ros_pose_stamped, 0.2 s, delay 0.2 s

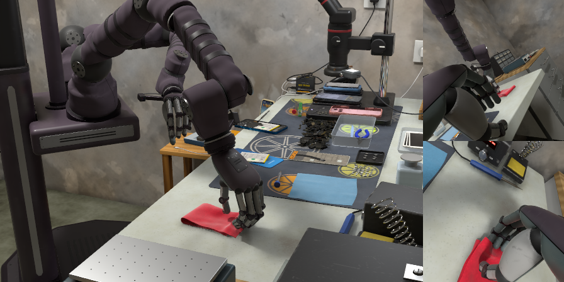R 243 -822 25, -8 21 -97, 52 -83 -22, 32, tips 15 19 140, 21 66 140, 4 65 141, -12 66 136, -27 68 121. L 225 -434 75, -17 -65 -74, 9 74 -67, 30, tips 15 -20 140, 21 -65 141, 4 -65 141, -13 -65 136, -27 -68 121. Camera -153 -1778 564, 32 88 -34, 94 -35 -3
right_pose: {position: {x: 0.2432, y: -0.8223, z: 0.0248}, orientation: {x: -0.956, y: -0.271, z: 0.008, w: 0.114}}
right_gripper: {position: 0.0317}
right_thumb: {thumb_x: 0.0150, thumb_y: 0.0189, thumb_z: 0.1396}
right_index: {index_x: 0.0213, index_y: 0.0656, index_z: 0.1404}
right_middle: {middle_x: 0.0039, middle_y: 0.0655, middle_z: 0.1406}
right_ring: {ring_x: -0.0124, ring_y: 0.0661, ring_z: 0.1358}
right_little: {little_x: -0.0274, little_y: 0.0685, little_z: 0.1205}
left_pose: {position: {x: 0.2249, y: -0.4341, z: 0.0746}, orientation: {x: -0.071, y: -0.930, z: 0.355, w: 0.063}}
left_gripper: {position: 0.0297}
left_thumb: {thumb_x: 0.0145, thumb_y: -0.0199, thumb_z: 0.1397}
left_index: {index_x: 0.0213, index_y: -0.0645, index_z: 0.1406}
left_middle: {middle_x: 0.0037, middle_y: -0.0646, middle_z: 0.1407}
left_ring: {ring_x: -0.0126, ring_y: -0.0649, ring_z: 0.1361}
left_little: {little_x: -0.0273, little_y: -0.0677, little_z: 0.1206}

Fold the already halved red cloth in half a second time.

right_pose: {position: {x: 0.2447, y: -0.8247, z: 0.0275}, orientation: {x: -0.952, y: -0.274, z: 0.020, w: 0.134}}
right_gripper: {position: 0.0240}
right_thumb: {thumb_x: 0.0150, thumb_y: 0.0259, thumb_z: 0.1386}
right_index: {index_x: 0.0213, index_y: 0.0626, index_z: 0.1394}
right_middle: {middle_x: 0.0038, middle_y: 0.0635, middle_z: 0.1396}
right_ring: {ring_x: -0.0124, ring_y: 0.0601, ring_z: 0.1358}
right_little: {little_x: -0.0274, little_y: 0.0625, little_z: 0.1205}
left_pose: {position: {x: 0.2249, y: -0.4342, z: 0.0745}, orientation: {x: -0.071, y: -0.930, z: 0.355, w: 0.063}}
left_thumb: {thumb_x: 0.0147, thumb_y: -0.0205, thumb_z: 0.1397}
left_index: {index_x: 0.0213, index_y: -0.0646, index_z: 0.1406}
left_middle: {middle_x: 0.0038, middle_y: -0.0646, middle_z: 0.1407}
left_ring: {ring_x: -0.0126, ring_y: -0.0650, ring_z: 0.1361}
left_little: {little_x: -0.0273, little_y: -0.0679, little_z: 0.1206}
